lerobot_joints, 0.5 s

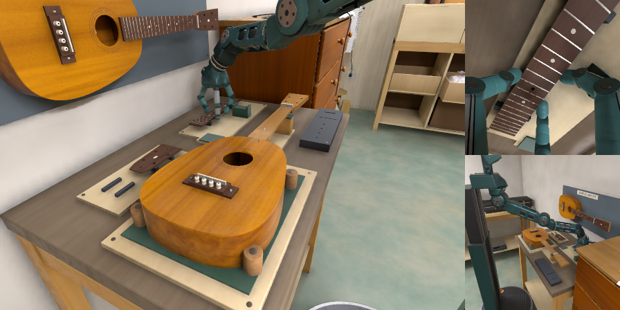R joints 10 59 22 25 -48 139, 700 -74 20, -1 -1 -100, -94 -34 1, 54, tips 0 -40 152, 30 17 152, -28 16 152. Torso joints 707. Base. Camera 37 494 343, 63 -60 -50, -70 -71 -2
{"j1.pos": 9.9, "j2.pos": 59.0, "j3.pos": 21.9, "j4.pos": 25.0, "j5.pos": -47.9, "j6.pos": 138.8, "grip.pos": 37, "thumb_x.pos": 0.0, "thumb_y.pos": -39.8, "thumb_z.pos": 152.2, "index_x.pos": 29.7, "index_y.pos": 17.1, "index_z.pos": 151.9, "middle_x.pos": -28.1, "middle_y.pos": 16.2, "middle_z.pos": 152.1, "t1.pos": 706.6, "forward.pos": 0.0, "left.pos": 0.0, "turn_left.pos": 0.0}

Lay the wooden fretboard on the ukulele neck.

{"j1.pos": 9.9, "j2.pos": 53.5, "j3.pos": 42.0, "j4.pos": 20.9, "j5.pos": -61.4, "j6.pos": 145.8, "grip.pos": 27, "thumb_x.pos": 0.0, "thumb_y.pos": -34.6, "thumb_z.pos": 151.2, "index_x.pos": 27.5, "index_y.pos": 14.0, "index_z.pos": 150.8, "middle_x.pos": -26.0, "middle_y.pos": 13.2, "middle_z.pos": 151.1, "t1.pos": 706.6, "forward.pos": 0.0, "left.pos": 0.0, "turn_left.pos": 0.0}
